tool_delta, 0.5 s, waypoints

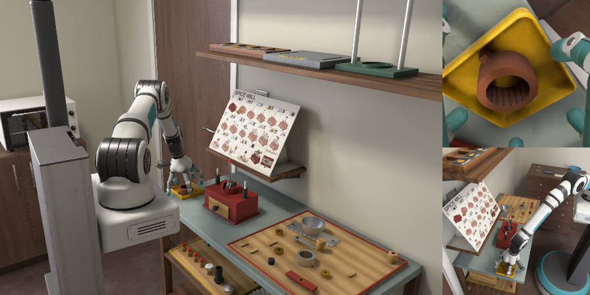R -156 773 1655, 20 97 14, 79 -24 56, 135, tips 0 -98 143, 59 -20 146, 38 52 146, -38 51 147, -58 -19 147. Camera 818, 0 34 94, 100 0 0

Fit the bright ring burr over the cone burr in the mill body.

R500504476500500500478t500520503i491504501m495493500r505493500l509503500
